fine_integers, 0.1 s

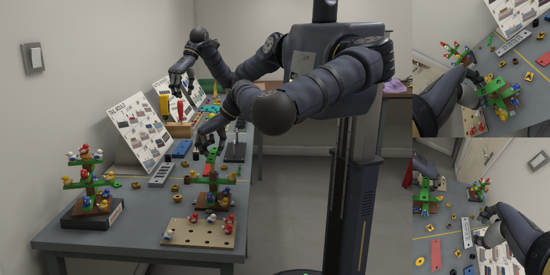R 420 -301 1131, 0 0 -100, 88 47 0, 38, tips 15 20 124, 24 73 125, 6 73 126, -10 41 66, -21 39 60. L 398 -51 982, -2 0 -100, -90 44 1, 21, tips 15 -27 124, 24 -63 125, 7 -63 125, -10 -42 56, -22 -42 51. Base. Camera 717 947 1374, -28 -91 -31, -95 30 -3
41976,-30083,113121,-16195,-26886,33,3762,1477,2031,12428,2404,7270,12537,636,7316,12557,-979,4051,6601,-2136,3861,5963,39833,-5057,98235,16596,-26492,-86,2112,1490,-2697,12421,2399,-6299,12510,676,-6318,12500,-1012,-4232,5608,-2168,-4156,5139,0,0,0

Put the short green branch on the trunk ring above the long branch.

41968,-30082,113119,-16195,-26885,35,3806,1489,1950,12429,2409,7344,12538,645,7361,12551,-982,4055,6618,-2111,3861,5963,39829,-5029,96974,16600,-26491,-67,620,1670,-4182,12012,2278,-5545,12295,624,-5537,12208,-1024,-4256,5572,-2125,-4156,5142,-14,-3,1
